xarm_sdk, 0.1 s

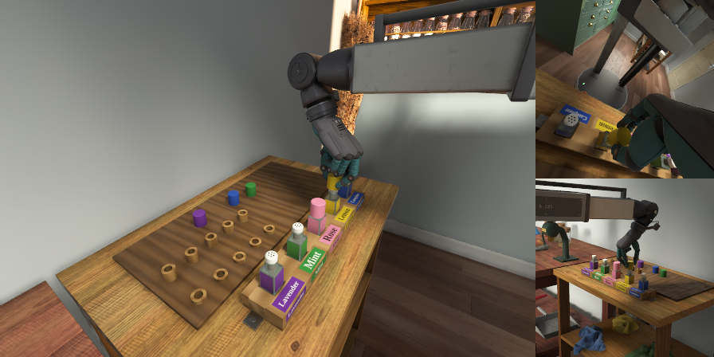R 625 -59 116, 14 -3 -99, -95 29 -14, 23, tips 15 25 122, 24 63 123, 6 62 123, -8 29 64, -17 31 56. Camera 498 428 367, 47 -75 -46, -85 -52 -2
arm.set_servo_cartesian([624.8, -59.0, 116.0, -172.1, 0.8, -106.8])
arm.set_gripper_position(210)
arm.move_thumb(14.8, 24.8, 122.5)
arm.move_index(24.0, 63.2, 123.0)
arm.move_middle(6.2, 62.3, 122.9)
arm.move_ring(-7.6, 29.0, 64.0)
arm.move_little(-17.1, 31.4, 56.5)

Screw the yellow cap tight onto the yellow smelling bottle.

arm.set_servo_cartesian([624.8, -58.9, 105.2, -172.0, 0.8, -106.8])
arm.set_gripper_position(69)
arm.move_thumb(15.2, 34.4, 120.2)
arm.move_index(22.6, 58.9, 122.0)
arm.move_middle(5.5, 56.1, 120.8)
arm.move_ring(-8.0, 29.3, 62.4)
arm.move_little(-16.3, 30.5, 57.8)
